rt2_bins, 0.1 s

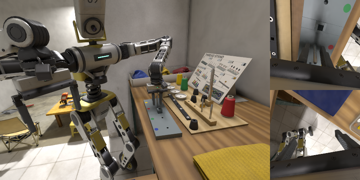R 311 -347 1037, 0 0 -100, 0 -100 0, 110. L 344 153 857, -1 0 -100, -74 -68 0, 30. Base. Camera 681 -445 1208, -60 72 -35, 79 61 -9

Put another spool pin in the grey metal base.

0 128 128 128 128 128 128 0 128 128 144 128 128 128 186 128 128 128
